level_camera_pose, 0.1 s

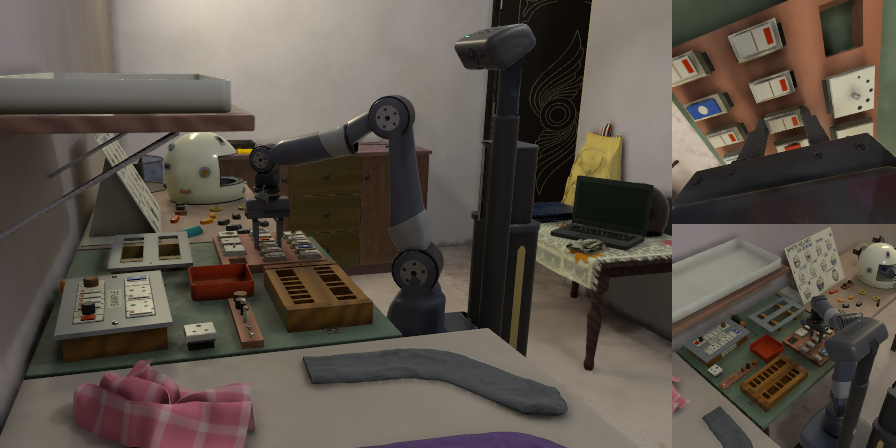R -171 445 1539, 0 100 -1, -96 0 -27, 47. Base. Camera 462, 0 25 97, 100 -1 0
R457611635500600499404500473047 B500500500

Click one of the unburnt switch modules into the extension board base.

R457610635500600499404500473038
